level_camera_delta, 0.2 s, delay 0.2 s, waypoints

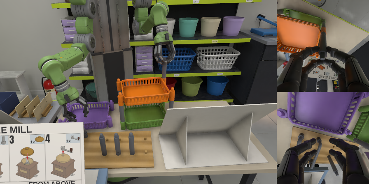R -290 501 668, 27 96 0, 89 -25 37, 34, tips 18 -25 146, 18 25 146, -18 25 147, -18 -25 147. L 135 324 877, 13 93 -36, 94 1 35, 14, tips 18 14 145, 18 -15 144, -18 -4 141, -18 6 142. Base. Camera 613, -1 50 87, 100 3 0

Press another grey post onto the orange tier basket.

R501500499500500501501t500500500i500501500m500501500r500500500 L500515500501500501486t500471484i500540476m500527482r500472482 B500499500
